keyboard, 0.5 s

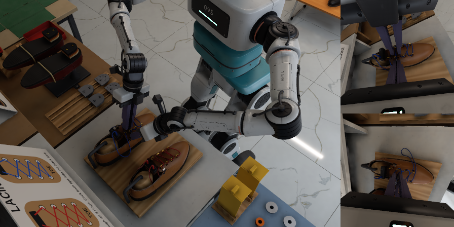R -200 950 616, -22 93 -29, 66 36 66, 12. L -174 971 578, -63 74 23, 66 36 66, 2. Base. Camera 1071, -4 82 57, 100 4 0

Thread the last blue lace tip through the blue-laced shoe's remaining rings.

R> d21 r8 s15 k12 q7 l12 L> d20 r4 s16 k10 q6 l10 x2
